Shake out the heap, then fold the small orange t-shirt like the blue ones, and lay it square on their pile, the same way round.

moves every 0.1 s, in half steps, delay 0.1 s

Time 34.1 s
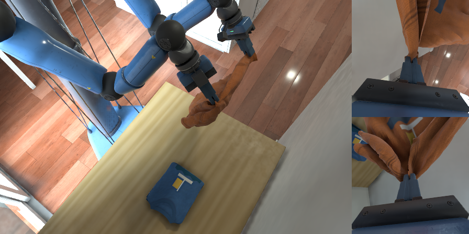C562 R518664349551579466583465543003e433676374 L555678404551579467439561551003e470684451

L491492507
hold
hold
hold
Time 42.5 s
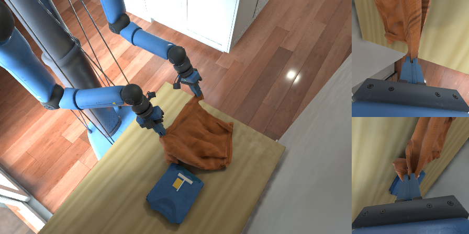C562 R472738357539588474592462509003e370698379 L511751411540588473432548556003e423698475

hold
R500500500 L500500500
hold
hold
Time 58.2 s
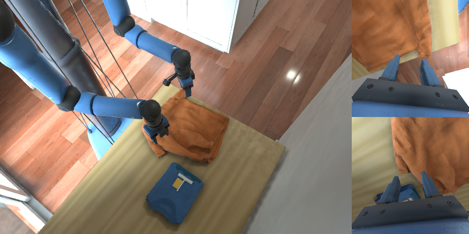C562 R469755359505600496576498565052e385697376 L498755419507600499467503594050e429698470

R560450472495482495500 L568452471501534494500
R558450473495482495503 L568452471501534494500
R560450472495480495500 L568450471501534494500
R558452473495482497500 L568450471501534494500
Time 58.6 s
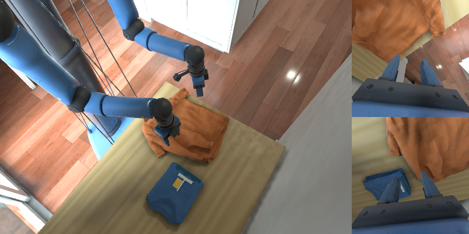C562 R482744353510599494566498575052e397695374 L513744413511599497493503600050e441696462

R557452473495482497500 L568452471501532494500
R557454473495482495500 L564454472501532494500
R555454475495484495500 L562454472499532494500
R551456476497484496500 L558456473499530494500
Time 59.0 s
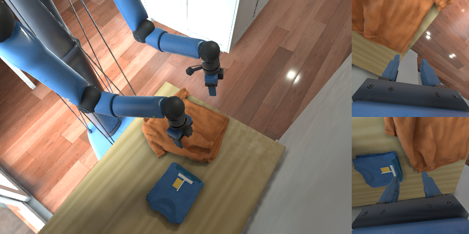C562 R497732346514599492554499584055e412689369 L530733406514599494522502598050e456690453

R547460478497486496500 L555460475501526494500
R544464481497488496500 L549464478501524496500
R538466482497488496500 L544468481499522496500
R534470483497488496500 L538472484499520496500
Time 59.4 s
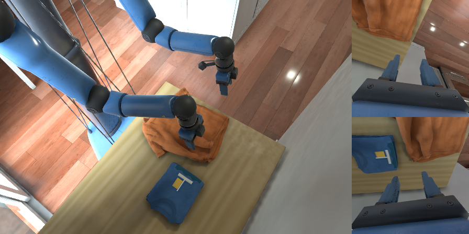C562 R506725342517598492545499589055e419685367 L540725402516598492539501592050e464686449

R526476488498492498500 L532476487499516496500
R521482493498494498500 L524480488499512496500
R512490496 L511490494
L502496500500502500500
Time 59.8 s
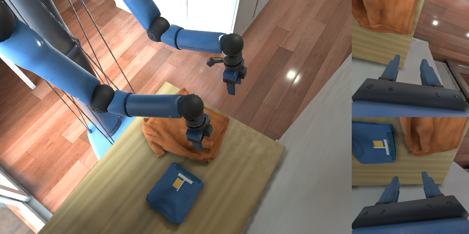C562 R511720340519598492540500592055e424681365 L547721399518598490549500587050e470682446

hold
hold
hold
hold
R500502500 L500502500
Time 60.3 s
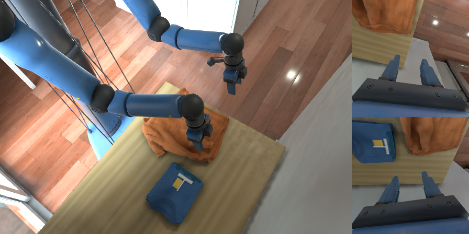C562 R511720340519598492540500592055e425681365 L547721399517598490549500587050e470682446

R500510500e500510500 L500510500e500510500
R500520500e500522500 L500520500e500522500
R500530500e500534500 L500532500e500534500
R500540500e500540500 L500540500e500540500
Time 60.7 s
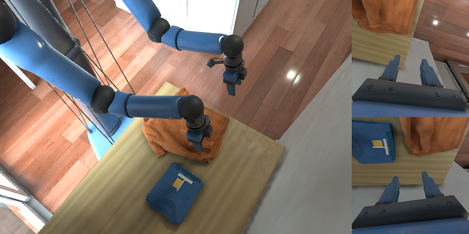C562 R511723340519598492540500592055e425683365 L547723399518598490549500587050e470684446

R500550500e498544500 L500550500e498544500
R500550500e498544500 L500550500e498544500
R498548500e498544500 L500548500e498544500
R498542500e498542500 L500542500e498542500
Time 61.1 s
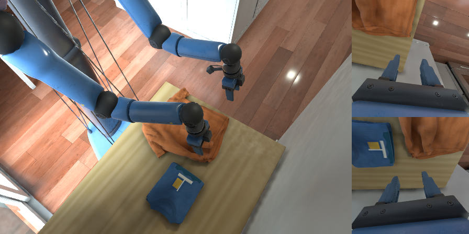C562 R511733340519598492540500592055e424692365 L547734399517598490549500587050e470693446

R500540500e500540500 L498540500e498542500
R500536500e500540500 L498536500e500540500
R500538500e500540500 L500536500e500540500
R500540500e500540500 L500538500e500540500
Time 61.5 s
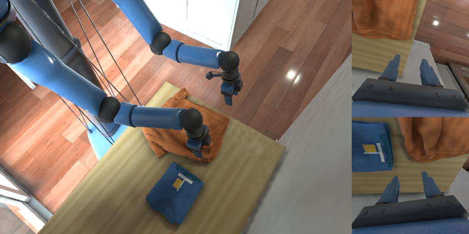C562 R511743340519598492540500592055e424702365 L547744399517598490549500587050e470703446

R500540500e500540500 L500540500e500540500
R498540500e500540500 L500540500e500540500
R498538502e500540500 L500538500e500540500
R500536502e500540500 L500536500e500540500
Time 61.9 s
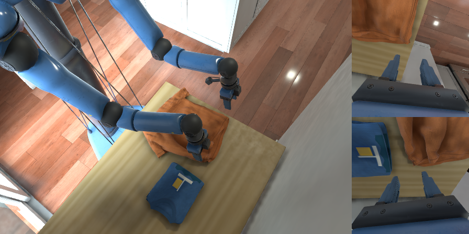C562 R511752340519598492540500592055e424711365 L547753399517598490549500587050e470712446

R500536500e500540500 L500536500e500540500
R500538500e500540500 L500540500e500540500
R500540500e500540500 L500540500e500540500
R500538500e500540500 L498536500e500540500
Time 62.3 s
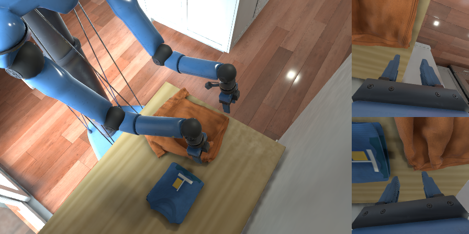C562 R511761340519598492540500592055e424720365 L547761399518598490549500587050e470721446

R500530500e502540500 L498528500e500540500
R498518500e502530500 L500520500e502530500
hold
R500500500
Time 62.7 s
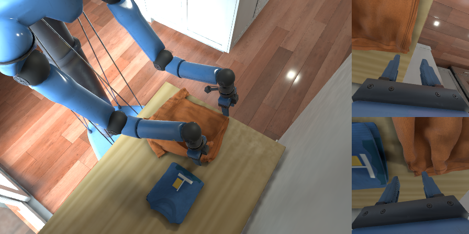C562 R511768340519598492540500592055e425728365 L547768399518598490549500587050e470729445

hold
hold
hold
R500510500 L498510500500500500503
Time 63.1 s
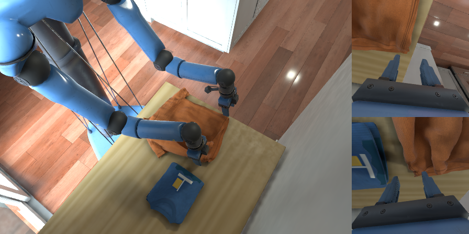C562 R511767340519598492540500592055e425728365 L547768399518598490549500587050e470729445

R500520502 L496520499
R502528502 L495528495
R502532502 L495530493500500498504
R502534502 L495534493
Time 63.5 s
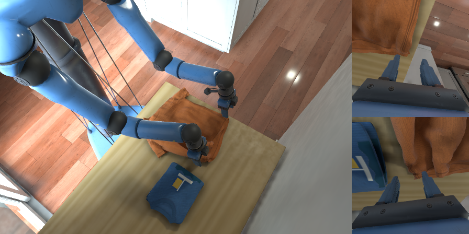C562 R512771340519598492540500592055e424728365 L546772398517598490549500587050e469729446

R500536502 L495536495
R500536502 L495532495
R500532502 L493530495
R500526500 L495526495
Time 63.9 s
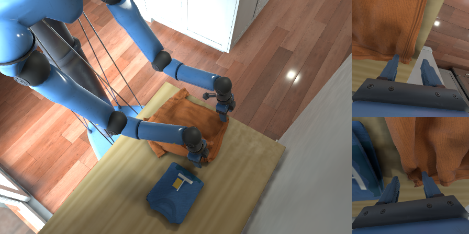C562 R512779340519598492540500592055e424729365 L545780397518598490549500587054e468730446

R500520500 L495518497
R500510500 L498508498
hold
hold
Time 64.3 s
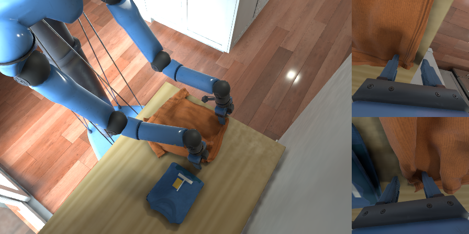C562 R512784340519598492540500592055e423729366 L544784396518598490549500587054e467731446

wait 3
R500502500
hold
hold
R500502500500500500492 L500502500500500500492
hold
L500500500
hold
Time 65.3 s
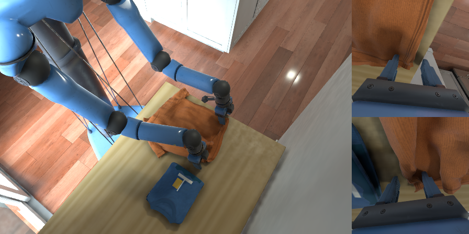C562 R512784340519598492540500592055e423729365 L544784396518598490549500587054e467731446

hold
hold
R500502500498500500491 L500500500500500500491
hold
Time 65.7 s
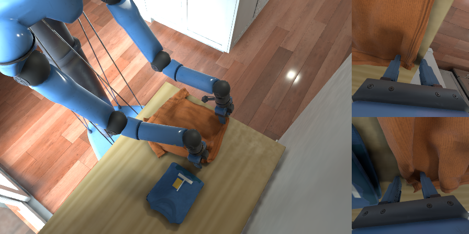C562 R512784341519598492540500592040e423729365 L544784396518598490549500587039e467731446

hold
hold
R500502498500500500490 L500500500500500500491
hold
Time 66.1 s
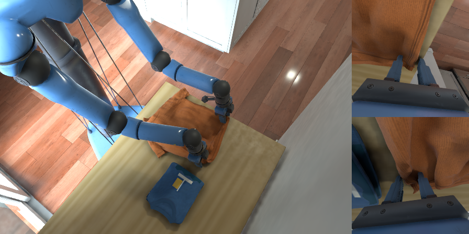C562 R512784341520598492540500592031e423729366 L544784396518598490549500587030e467731446

hold
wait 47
R500502500500500500490 L500500500502500500490
hold
L500500500500500500500
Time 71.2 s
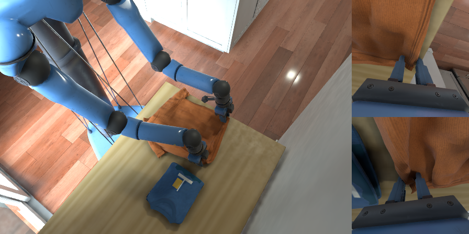C562 R512784341520598492540500592028e423729366 L544784396518598490549500587028e467731446

hold
hold
hold
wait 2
R498502498498500502491 L500500500500500500491
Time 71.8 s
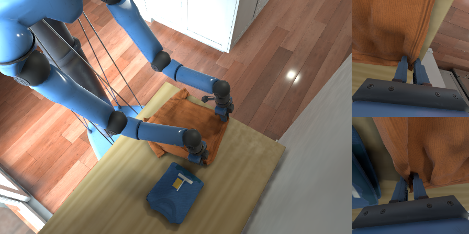C562 R512784341520598492540500592018e423729366 L544784396518598490549500587018e467731446

hold
R500502498500500500500
hold
hold
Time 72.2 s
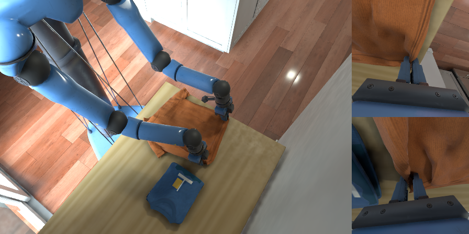C562 R512784341519598492540500592017e424729366 L544784396518598490549500587009e467731446

hold
R500502500500500500495 L502500500500500500495
L500500500500500500495
L500500500500500500495
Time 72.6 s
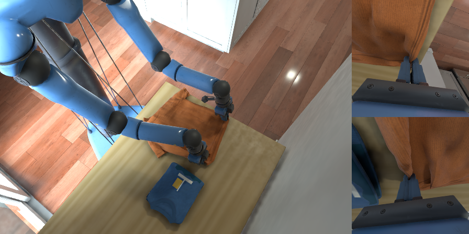C562 R512784341519598492540500592003e424729366 L544784396518598490549500587009e467731446

hold
hold
R500502500500500500490
hold
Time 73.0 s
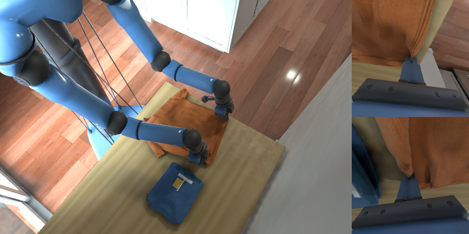C562 R512784341519598492540500592003e424729366 L544784396518598490549500587003e467731446

hold
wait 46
R499488496500500498500 L502488500498500498500
R499476494501502496500 L502474498496500499500
R499464492505504495500 L501464496494502501500
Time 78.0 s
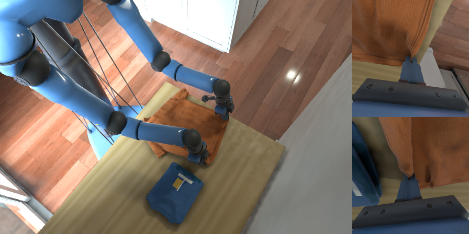C562 R512782340521598492540499592003e423729365 L545782396519598489549501587003e467731446

R498458490505506493500 L501456496492502501500
R500456490505506493500 L503454493490500500500
R500458490505506493500 L503460493490500500500
R504466487503506491500 L507468493492502499500
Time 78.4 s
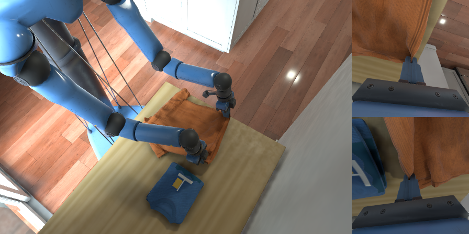C562 R512773338525597495543493590003e422730364 L545773395518597482550507587003e468731447

R508478487503504493500 L511478490492502499500
R512486484503504493500 L514486488491500497500
R515494481503506493500 L518494485491500497500
R521500480501506492500 L524498482494500499500
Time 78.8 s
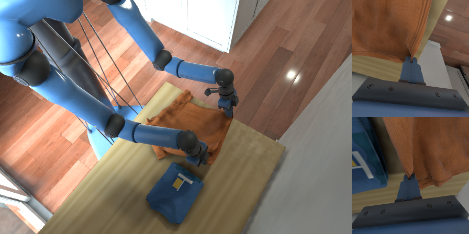C562 R514769335530595496546489588003e422729362 L548768392520595476550511586003e469730447

R525500480501504492500 L527500480493500497500
R527502478501504492500 L527502478491500497500
R529502475501504492500 L529502475491500497500
R531502475501504492500 L531502475493500497500
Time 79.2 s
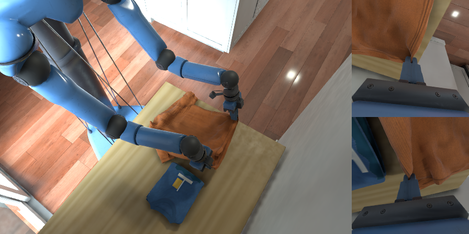C562 R520769330535593496548485586003e425727360 L554769387521593470550516585003e473727445

R531502475501504492500 L531504475493500497500
R529504477501504492500 L529504477493500497500
R529504479501504492500 L529504477493500497500
R525504480499504494500 L525502480495500497500
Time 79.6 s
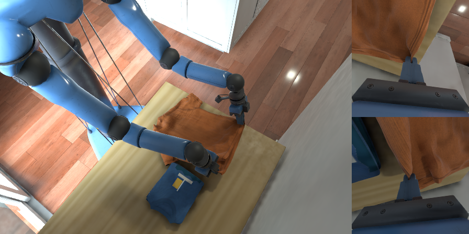C562 R527770325541591496550482585003e428723357 L561770382523591466551519584003e478723443

R522502482499502496500 L522502482495500497500
R518502487499502496500 L518502485
R513500490499502496500 L513502490498500498500
R505500495 L507498495
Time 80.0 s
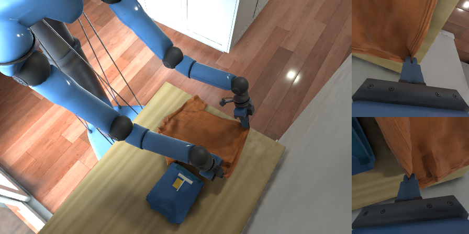C562 R532771321544590495551480584003e432719355 L566771378525590463551520583003e482718440

hold
R500498500
hold
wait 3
R502506498502502498500 L502506500496498501500
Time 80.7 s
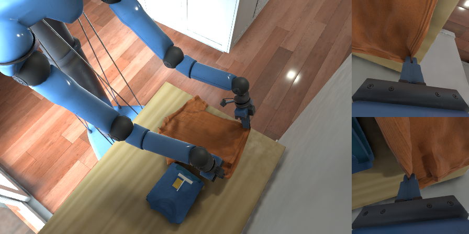C562 R532771321544590495551480584003e432719354 L566771378525590463551520583003e482718440

R503514495503502495500 L506516499
R505520493503500493500 L510522498494500501500
R507524493503500493500 L514524498492500501500
R507524493505502495500 L514524500494498501500
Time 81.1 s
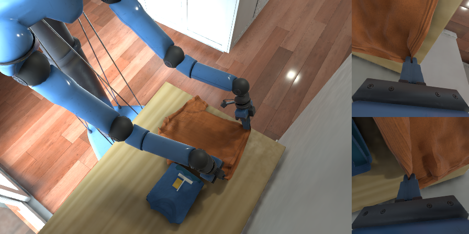C562 R533774320547588496551477583003e432719354 L567774377525588460551523583003e483717440

R507522491503502495500 L512524498494498499500
R505520493503500495500 L508520499494500499500
R503514495503500495500 L506514501496500501500
R501506496 L504506501
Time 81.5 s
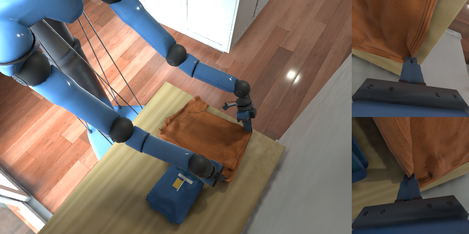C562 R535779319549587499550473582003e433717352 L570779377525586456550527582003e486714440

hold
hold
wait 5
R500498500500502500529 L500500500500500500529
hold
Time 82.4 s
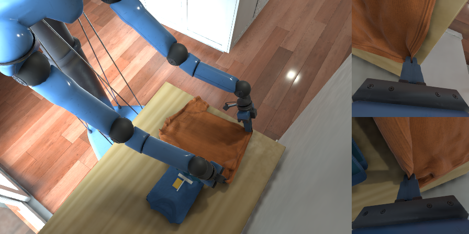C562 R535780318550586499550472582003e433717351 L570780377525586456550528582003e487713440

hold
hold
hold
hold
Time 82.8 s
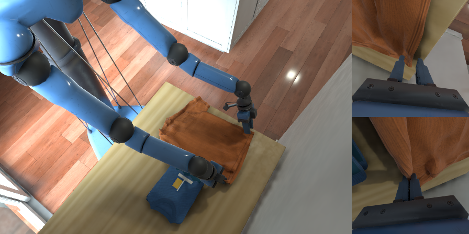C562 R535780318550586499551472582015e433717351 L571780377525586456550528582032e487713440

hold
hold
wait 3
R498496500 L498496500
R498486500e498488500 L498484500e498490500
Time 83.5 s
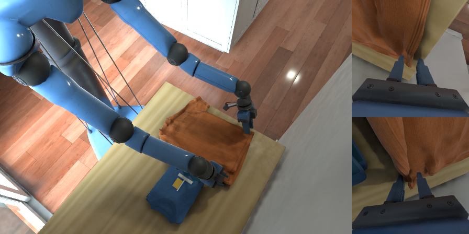C562 R535780318550586499551472582032e433717351 L571780377525586456550528582032e487713440

R500470500e500470500 L500468500e500470500
R500454500e500462500 L500454500e498462500
R498450502e498464502 L498452502e496464503
R498456502e498462500 L498456502e498464502
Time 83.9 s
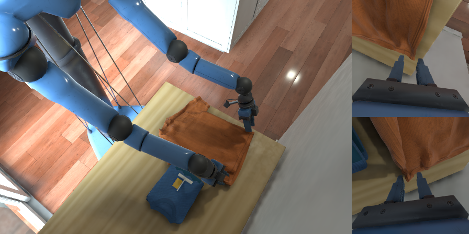C562 R535772318551586499551472582032e433712352 L571772377525586456550528582032e487708440

R500462500e500460500 L500460500e500462500
R500462500e500462500 L500462500e500462500
R500470500e500460500 L500470500e502460500
R500486500e502470500 L500486500e502468498
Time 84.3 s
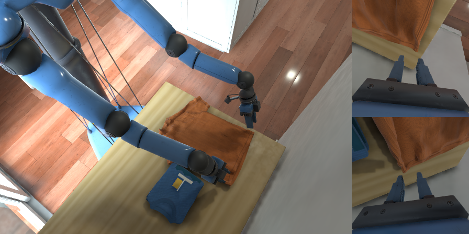C562 R535763318550586499551472582032e433703352 L571764377525586456550528582032e486700440

Re502488500 Le502488500
hold
hold
hold
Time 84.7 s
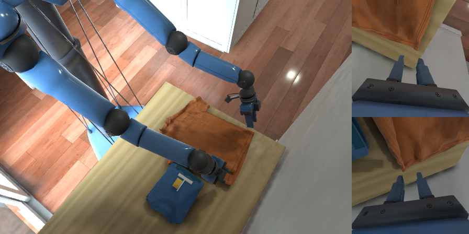C562 R535763318550586499551472582032e433700351 L571763377525586456550528582032e487696440

R485498508500502502500 L483498507502494502500
R471498519501506506503 L466500515503488506503
R461502524503510508500 L454502519503484508500
R458502527503512508504 L451500522505482507504
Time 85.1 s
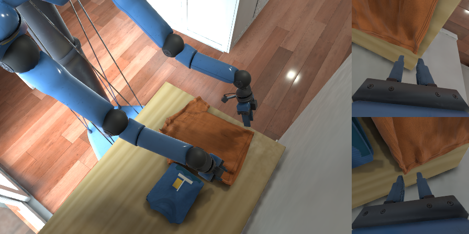C562 R531763321548588498554473580032e431703353 L566763379525588459544528586032e483701442

R450502530504512510500 L443502525505478509500
R446502533504514512506 L439502526506476511500
R443504535504516512500 L434504529506474511500
R439504540506516513500 L430504531506474511503
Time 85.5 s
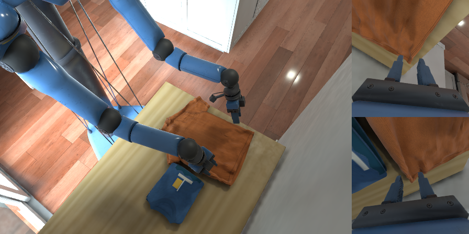C562 R520763327541591495564475573038e422711359 L553763385525591467526527593036e471711445

R435504540506516513500 L426504534508472513500
R434504543506516513503 L422504532508470515500
R432504543506518515500 L420504533508470515500
R432504543504518515500 L420504533508470515504
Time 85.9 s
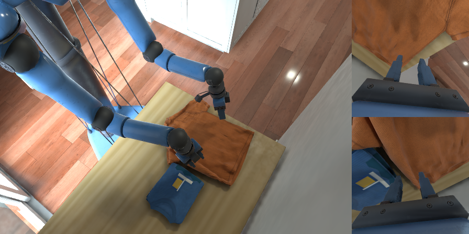C562 R505764337531595495575479563041e413718365 L536764392522595477502523597039e459718450

R432504543504518515500 L420504535508470515500
R432504543506518515504 L420504535508472513500
R434504543506516513500 L422504532508472513500
R436502542506516513500 L422504530506472515504
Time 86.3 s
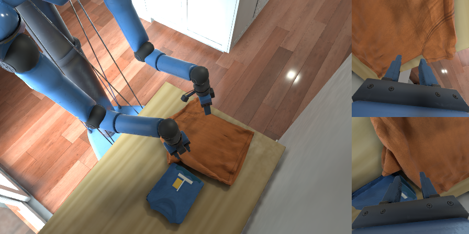C562 R490765346519598495585486551045e404722370 L518765399516598487478516596043e448723455

R437502540506516513500 L426502530506472513500
R441504538504516514503 L430502529508474513500
R447504535504514512500 L435504526506476511500
R450502532506512511500 L441504523506478511500
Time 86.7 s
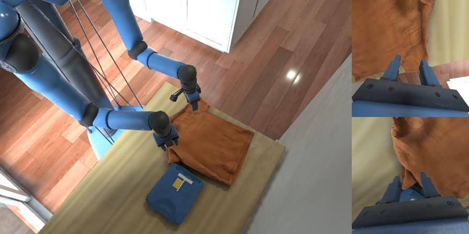C562 R476766354509600497592493539048e395725374 L501766406508600495457508590047e440726460

R456502529504512510500 L447502522506480511500
R462502526503510508500 L454500519505484507503
R467500521503508508500 L462500514503486506500
R476500516503506506503 L470502513503488506500
